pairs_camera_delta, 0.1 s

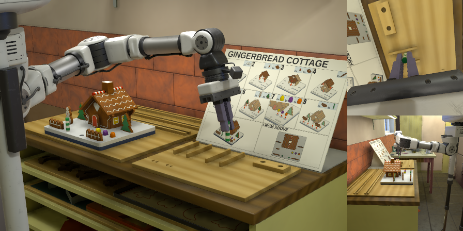R 139 28 1430, 22 97 8, -69 21 -69, 10. Base. Camera 1360, -2 -97 -26

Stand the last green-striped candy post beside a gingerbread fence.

position x=-59 y=-10 z=+28 rotation rx=-0.2 ry=+0.0 rz=+0.5 grip=-4 | base forward=+0 left=+0 turn_left=+0.0
